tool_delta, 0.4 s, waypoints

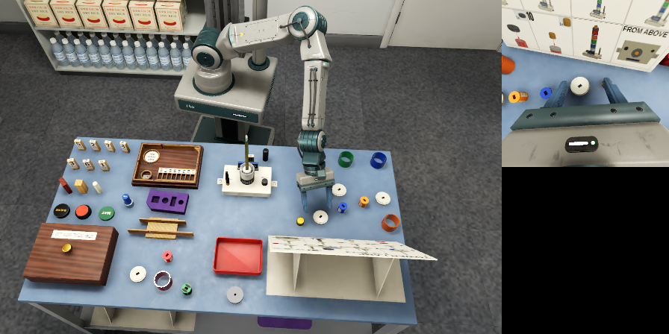R 215 1160 585, 13 79 -59, -97 -1 -23, 69. Base. Camera 1234, 0 84 54, 100 0 0

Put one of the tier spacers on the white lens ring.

R499485522497501505500 B500500500
